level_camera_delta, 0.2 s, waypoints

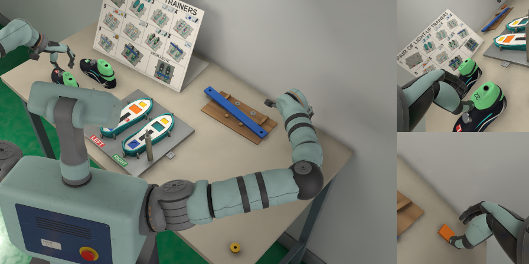R 329 1132 970, 0 100 0, 72 0 70, 40, tips 13 13 104, 18 66 105, 3 65 105. L -447 1083 1183, 7 99 -10, -81 0 -59, 25, tips 13 -21 104, 18 -58 105, 3 -58 106. Base. Camera 1195, 1 77 64, 100 -1 0

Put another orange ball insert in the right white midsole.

R500504500500500500499t500500500i500501500m500500500 L500500500500500500499t500500500i500500500m500500500 B500500500
